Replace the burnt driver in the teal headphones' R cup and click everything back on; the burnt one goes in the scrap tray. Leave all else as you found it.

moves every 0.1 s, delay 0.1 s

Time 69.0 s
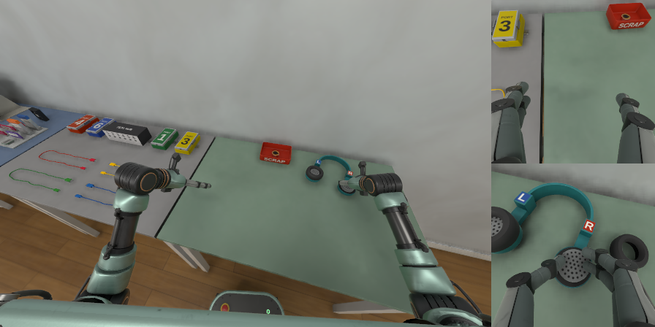C547 R615651361518578560598484492025t500480644i512521646m488522646e603619248 L446628346524578558592500461126t500575645i512426647m488426647e415629252

Rt500502500i500497499m500497500
R505520497t500503500i500495499m500496500
R504514497t500502500i500497499m500497500
R503507498t500498501i500502500m500499500
R503500499t500495502i500505501m500500501
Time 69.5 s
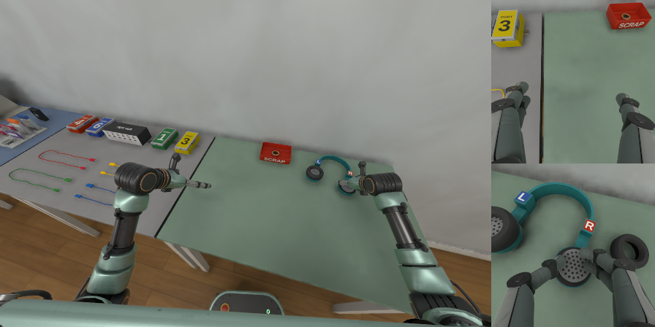C547 R614651360518579559598484492023t500481644i512518646m488523646e603619248 L446628346524578557592500461126t500575645i512426647m488426647e415628251

R502495499t500492502i500508501m500504501
R500494499t500482501i500515501m500513501
Rt500480500i500514500m500513500
Rt500489500
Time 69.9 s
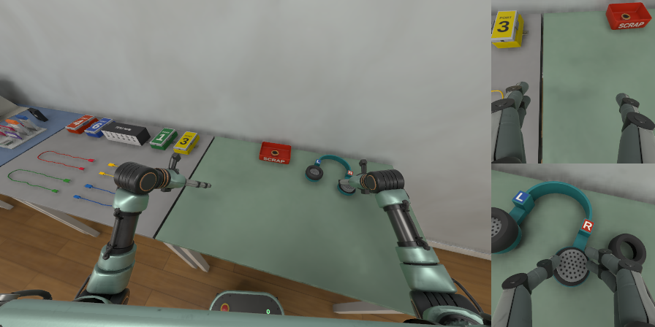C548 R613650359518580557598484492044t500468646i512529647m488530647e602618248 L445627346524578557592501461126t500575645i512426647m488426647e414628250

Rt500498500
R500499499
R500500499
R500504500498502502500
R500509500495504505500
